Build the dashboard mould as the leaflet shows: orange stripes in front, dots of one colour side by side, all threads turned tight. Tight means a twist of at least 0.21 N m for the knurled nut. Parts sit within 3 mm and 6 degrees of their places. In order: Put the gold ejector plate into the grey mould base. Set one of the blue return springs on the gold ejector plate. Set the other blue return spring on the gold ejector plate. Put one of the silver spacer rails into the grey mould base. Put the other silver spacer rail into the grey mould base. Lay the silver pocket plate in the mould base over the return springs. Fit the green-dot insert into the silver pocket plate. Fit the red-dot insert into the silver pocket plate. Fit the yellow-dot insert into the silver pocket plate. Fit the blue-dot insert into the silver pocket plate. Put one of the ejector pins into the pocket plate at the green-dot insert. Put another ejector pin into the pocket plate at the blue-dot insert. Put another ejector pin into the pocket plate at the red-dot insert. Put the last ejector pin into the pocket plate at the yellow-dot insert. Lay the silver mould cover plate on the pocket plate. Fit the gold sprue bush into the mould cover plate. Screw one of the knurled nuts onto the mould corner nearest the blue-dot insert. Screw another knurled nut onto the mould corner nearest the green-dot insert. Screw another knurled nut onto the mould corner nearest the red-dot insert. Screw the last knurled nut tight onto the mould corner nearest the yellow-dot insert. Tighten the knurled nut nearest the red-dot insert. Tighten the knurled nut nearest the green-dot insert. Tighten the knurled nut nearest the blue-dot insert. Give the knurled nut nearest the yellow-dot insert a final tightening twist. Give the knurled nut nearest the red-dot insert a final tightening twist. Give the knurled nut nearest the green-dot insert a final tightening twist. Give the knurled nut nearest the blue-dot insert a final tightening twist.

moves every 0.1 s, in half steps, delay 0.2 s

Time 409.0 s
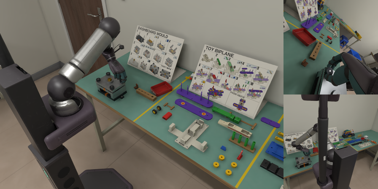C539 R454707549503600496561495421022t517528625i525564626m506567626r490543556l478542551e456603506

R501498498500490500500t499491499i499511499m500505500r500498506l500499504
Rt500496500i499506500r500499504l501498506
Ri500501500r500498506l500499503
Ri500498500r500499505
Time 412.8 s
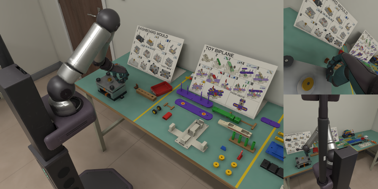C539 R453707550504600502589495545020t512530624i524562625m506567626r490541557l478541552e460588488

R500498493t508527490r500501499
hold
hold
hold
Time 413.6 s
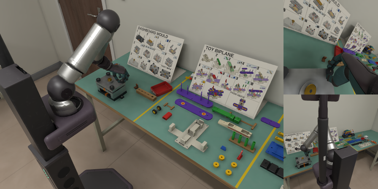C539 R453707550504600502596495527020t512530624i524562625m506567626r490542556l478542551e459590492

R500498493499536502500t509527490i498487495m500484493r499501500
R500498493499536502500
R500498493500526500500
hold
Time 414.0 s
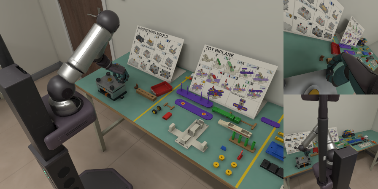C539 R453707550504600501599496509020t513530624i524562625m507567626r490543556l478542551e458592494

hold
hold
R498498493498512499500
R499498492498522499500t510527489m498483493
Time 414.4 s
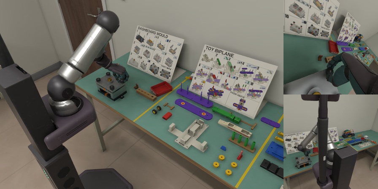C539 R453707550504600501600496501020t513530624i525562625m507567626r490543556l478542551e457593496

R499498492500532500500
R499498492499534502500
R499498492499526502500
Rt510526490i496485495
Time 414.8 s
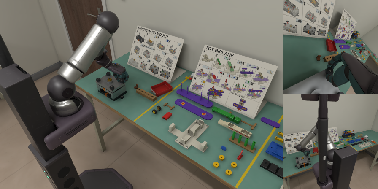C539 R453707549505600500599495490020t513530624i525562625m506567626r490543556l478542551e457594498

hold
hold
R500498497500500500500
hold
hold
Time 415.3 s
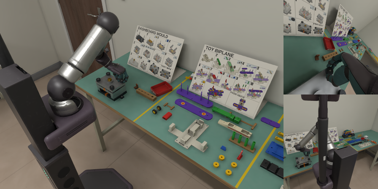C539 R453707549504600499598496482019t513531624i526563625m506566626r490543556l478542551e457595499

Rt511526490
R500498497500500500500
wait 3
R500498497500500500500
Rt511526490i495484494
hold
hold
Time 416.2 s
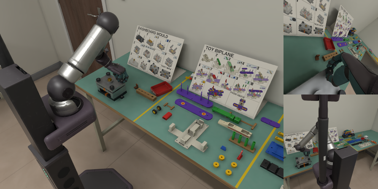C539 R453707550505600499599495484019t514531624i526563625m506567626r490543556l478542551e456595499

hold
R499498494502498501500t506515495i498491497m500491496
R499496492502492501500t500501500i500499500m500499500
R499496492502488501500t500498500i500502500m500502500
R500494493500486500500t500496500i499504500m500504500
R499496494500486500500t500491500i499509500m500509500r500499502l500499501
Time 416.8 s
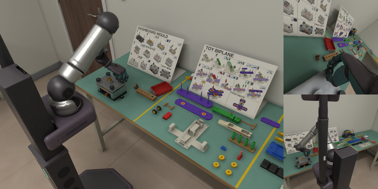C539 R453707550504600500599496486021t515530624i525563626m505567626r490543556l478542551e457594499

R500496497500486500500t500490500i499510499m501508500l501498503
Rt500493500i499508499m501503499r500498506l501497504
Ri499502499r500499504l501499505
Ri500499500m500499500
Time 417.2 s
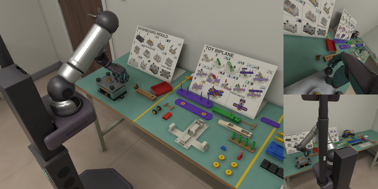C539 R453707549504600500600496494038t515521624i525573626m506575626r490542558l478541552e457593497

Rr500500502l500500503
Rr500500502
Rr500500502l500500502
R497484498500488500500r500500502
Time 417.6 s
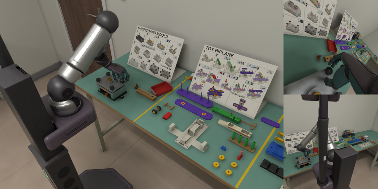C539 R453707549504600500600496496042t515518624i524575625m506575625r490541563l478539558e457593497

R487458500500468500500r500500502
R466446502500442500500
R440456508500418500500r500499501
R413476513500398500500e490464463
R400490518502386501500e498476469
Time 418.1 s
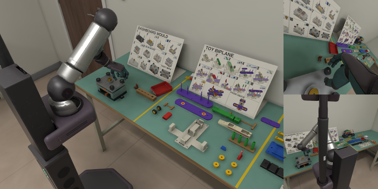C539 R451702550504600500599496511042t515518624i524575625m506575625r490541565l478539559e456588493

R391496519502380501500e506484472
R390496518502380501500e510490473
R391500516502382501500e515498479
R397504516502384501500e518506486
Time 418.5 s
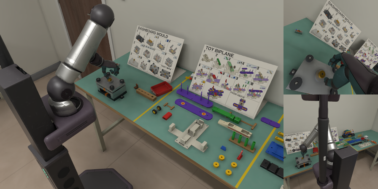C539 R436699553504600503575496567042t515518624i524575625m506575625r490540566l478539559e454582487

R413516513502398501500e527522497
R438534509502416501500e538542509
R466544505502444501500t500504500i500496500m500495500e542554514
R487540500502470501500e538550513
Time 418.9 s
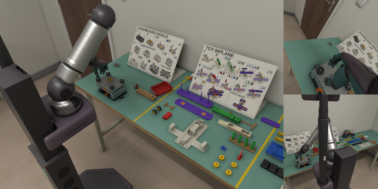C539 R418700556501600504517496598042t515518624i524575625m506575625r490540566l478539559e457583485

R496528499t500504500i499496500m500495499e526536509
Rt500503500i499496500m500495499e514520505
Rt500503500i500496500m500495500
R500500497500500500500t500503500i500496500
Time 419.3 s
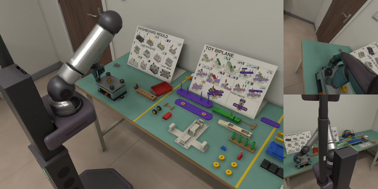C539 R414706557500600505492495600034t515522624i524571625m506570625r490540566l478539559e462590487

Rt500504500i500496500m500496500
Rt500504500i500496500m500501500
Rt500504500i500496500
Rt500499500i500496500
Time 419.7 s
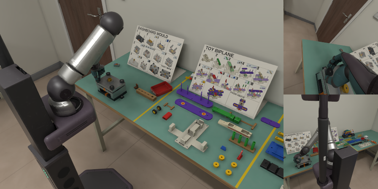C539 R414707557500600505492495600026t515525624i524566625m506566626r490540566l478539559e463591488

Rt500504499i500499499m500496499
Rt501513496i499495498m500492497r500501498l501500498
Rt502520494i498491497m500490496r500500497
R501498498r500500497l501501497
R501498498500502500500r500500497
R501498498500512500500r500500497l501500498
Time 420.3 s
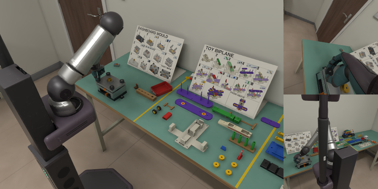C539 R414707557500600505492495600021t515529624i523562625m506566625r490540564l479539558e463591488

R501498498500526500500t502519494i499491497m499490496r500500497l500500498
R501498498500542500500t502522493i499490497m499489496r500500497l500500498e491508523
R501498498500554500500t503525491i498489496m499487495l500500498
R501498498500562500500t505526491m499486495r500501497l500501498
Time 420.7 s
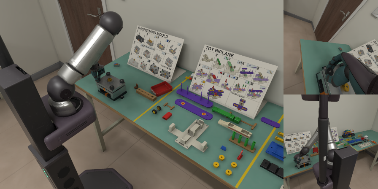C539 R414707557500600504500496600021t514528624i524562625m506566625r490540560l479540555e462591489

R504498498500564500500l500501498
R504498498501554498500t509526491l500501498
R501498496500488500500t512526491m500485494r500501499e506498492
hold
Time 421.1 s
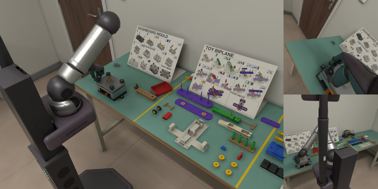C539 R413707557501600504533496594020t508529623i524560624m505566625r490541557l478541552e459593494

hold
Rt511526490r500501499
hold
R501498498500504500500
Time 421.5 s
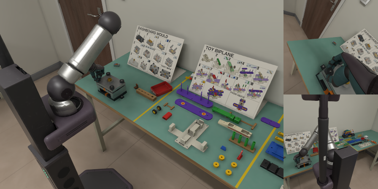C539 R414707557500600504524496597020t512529624i524562625m505566625r490542557l478541551e460593494

R501498498501518498500
R502498501501534498500
R503498500501544498500
R503498500500548500500t512526490i497489496r499501500
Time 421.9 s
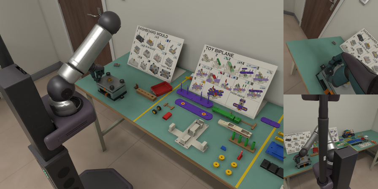C539 R414707557501600504528496596020t512529623i524562625m506566625r490542556l478541551e459593494

R501498498500550500500e475514537
R501498498500546500500
R502498497501532498500
R502498497t514526490
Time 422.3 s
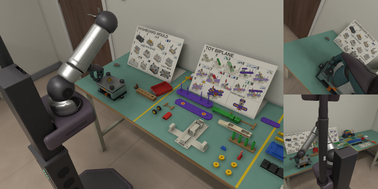C539 R414707557502600504552496585020t511529623i524561624m506566625r490543556l478541551e455594499

hold
R502498497500504500500
hold
Rt514524492m500486494
R502498497500498500500t507511498i499495499m500493498
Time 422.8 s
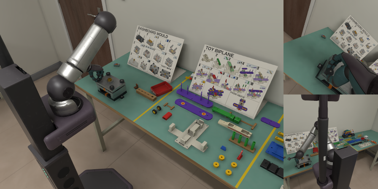C539 R414707557503600504560495580020t511529623i524561624m506567625r489543556l478541551e453595502

R505496496500492500500t500499500i500501500m500501500
R505496496498486499500t500498500i500503500m500502500
R504496495498484499500t500496500i500505500m500504500
R501496496500482500500t502491500i500510500m500509500r500499502l500499502
R500498497500484500500t503491500i499511500m500506500r500500504l501498505
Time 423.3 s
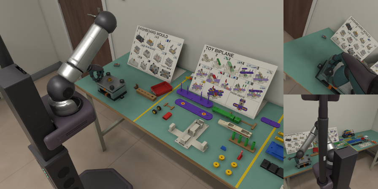C539 R414707557503600504557495582025t511526624i525564625m506568626r489543556l478541551e454594501

R500498497t503495500i499507500r500499504l500499504
Rr501497504
R500498497t501501501r500498504l500500502
Rr500499505
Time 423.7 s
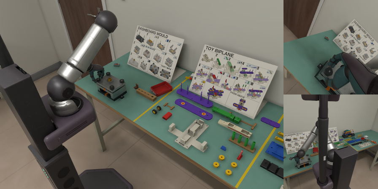C539 R414707557503600504550495587042t513518624i524575625m506575626r490542560l478540555e455593499

Rl501500502
Rt501500500l501500502
R501490498502496501500
R505468504502490501500l500500501e507476468
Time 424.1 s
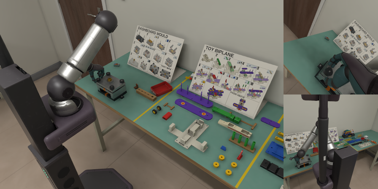C539 R414707557503600504549495587041t514519625i524575625m506575626r490540565l478540557e455593499

R515450513499478502500l500499501e509462447
R537452535500464500500
R556468556500452500500
R572492571502442501500
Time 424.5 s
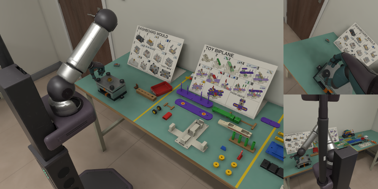C539 R415702559502600504542496590042t515519625i524575625m506575626r490540566l478539559e456590495

R571508569502442501500
R552528548502454501500e531530495
R528538526502468501500t500506500i500496501m500494500e531542508
R511540508
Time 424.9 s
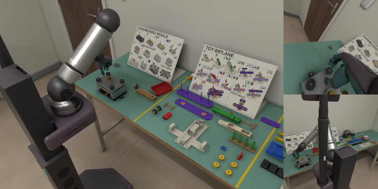C539 R426701570500600504512496599042t515519625i524575625m506575626r490540566l478539559e460588488

R503528502i500495500m500494500
R501516498t500505500i500494500m500494500
Rt500505500i500494500m500494500
R500500497t500502500i500494500m500494500
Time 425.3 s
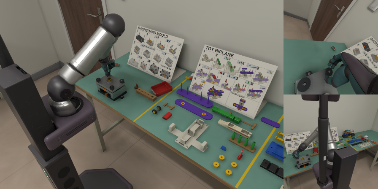C539 R429707572500600504502496600030t515524625i524570626m506568626r490540566l478539559e464594489

Rt500499500i500494500m500499500
Ri500494500
Rt500509498i499497499m500495498
Rt501521494i498493497m500490496r500500497l501501498
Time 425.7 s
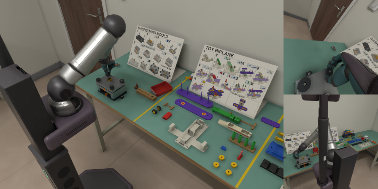C539 R429707572500600504502496600025t515525625i524563626m506565626r490540566l478539559e465595489

Rt502523493i498491496m500488495
Rr500500497l501501497
Rr500500497
Rl500500498
Rr500500497l500500498
hold
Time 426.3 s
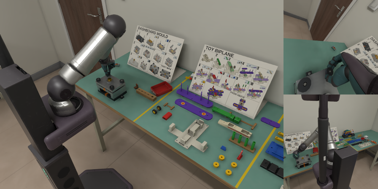C539 R429707572500600504502496600021t516528624i524563625m507564626r490540562l479540556e465595489

Rt501520494r500501497l500501498
R500498497501512498500
R500498497501526498500r500501498l500501498
R500498497500542500500
R500498497500554500500r500501498l500501498e491514526
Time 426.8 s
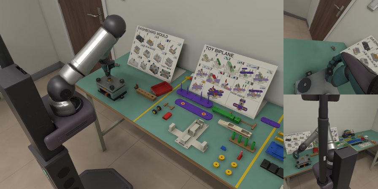C539 R429707572500600504506496600021t515528624i524562625m507564626r490541558l478541553e465595489

R500498497500562500500t503522493i499491497m499487495
R501498498500566500500t506524492i498490497m498485494r500501499
R502498497500566500500t508527491i498490497m498483493r499502499
R500498497500496500500t510528490m498482492
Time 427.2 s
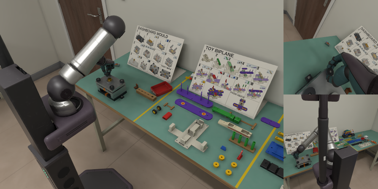C539 R428707573501600504535496594020t511528624i524560625m507565626r490542556l478542551e464597493

Rt511528490m499481492
Ri498490496m500482492
hold
Rt501527490i498487495m500484493
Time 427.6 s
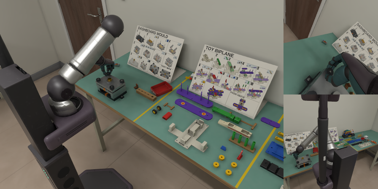C539 R428707573501600504540496592019t517529624i524562625m505564626r489543556l478542551e462597495

hold
hold
R498498496500510500500e501508506
R498498496501524498500
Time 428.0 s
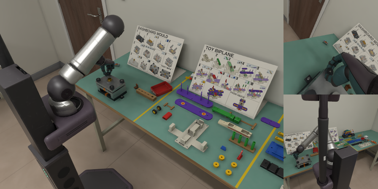C539 R428707573501600504538496592019t517529624i524561625m506564626r489543556l478542551e462597494

R498498496501542498500
R498498496500554500500
R498498496500562500500
R498498496500566500500
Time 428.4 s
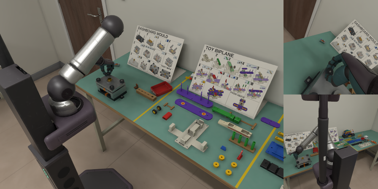C539 R428707573502600504551495586019t517529624i524561625m507564626r489543556l478542551e462598496

R496498495500568500500e468522546
R496498495500568500500
R496498495500566500500
R496498495500566500500
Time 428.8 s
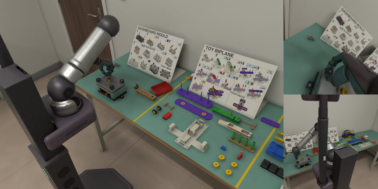C539 R429707573503600503579495561019t517529624i524562625m507565626r489543556l478542551e456600504

R496498495500566500500
R496498495500568500500
R496498495499568502500
R496498495499568502500t501526491i497488496m499482492
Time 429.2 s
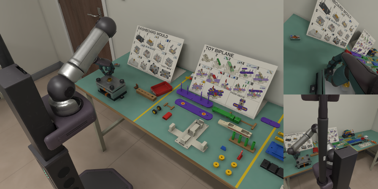C539 R429707573504600502596495527019t517529624i524562625m507565626r489543556l478542551e451604510

R496498495499568502500
R496498495498566499500
R495498494498548499500e490532520
R495498494e495524514
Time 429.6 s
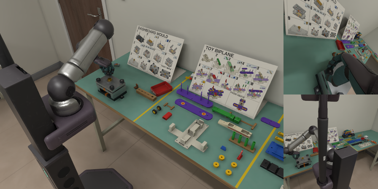C539 R429707573504600501599496489020t516529624i524562625m507565626r489543556l478542551e447609516

R495498494499510502500e501514506
Re499504502
hold
hold
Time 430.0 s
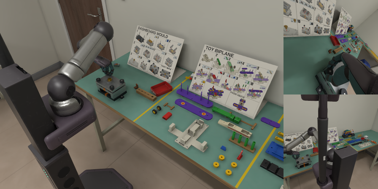C539 R429707573505600499596495473020t515530624i524562625m508566626r489543556l478542551e446612518

hold
R495498494500516500500
R495498494500530500500
R495498494500542500500t503526490m498481490
R495498494499548502500
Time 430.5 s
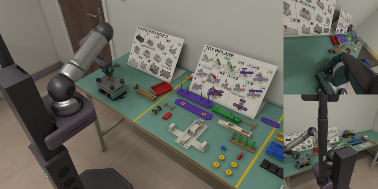C539 R429707573505600499596495471020t515530624i524562625m508566626r489543556l478542551e445613518

R495498494499550502500
R495498494499548502500
R495498494499534502500
hold
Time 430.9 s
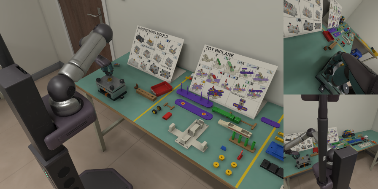C539 R429707573504600498584495445020t515530624i524562625m508566626r489543556l478542551e444617521

R493498492t506526490m497480491
hold
hold
R500498497500500500500
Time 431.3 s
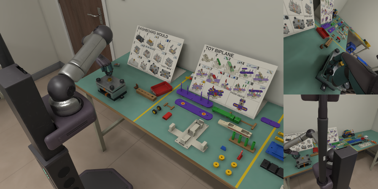C539 R429707573504600498577496437020t514529624i524562625m508566626r489543556l478542551e443618521

hold
hold
hold
R500498497500500500500
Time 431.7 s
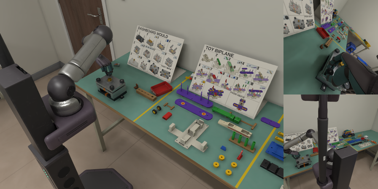C539 R429707573504600498577495437019t514529624i524561625m506565626r489543556l478542551e443618521

hold
R500498497
hold
hold
R500498497500500500500
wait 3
R495498494500496500500t504516495i499493497m500488495
R492496491502490501500t501503500i500499500m500498500
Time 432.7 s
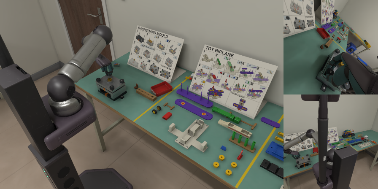C539 R429707573504600498578495438019t514529624i523561625m505565626r489543556l478542551e443618521

R490496493500486503500t500498500i500502500m500502500
R492496494500484503500t499497500i499503500m500504500
R494496495500484500500t499493499i499508499m500507499r500499501l500499501
R498496496500486500500t500491500i499511499m500509499
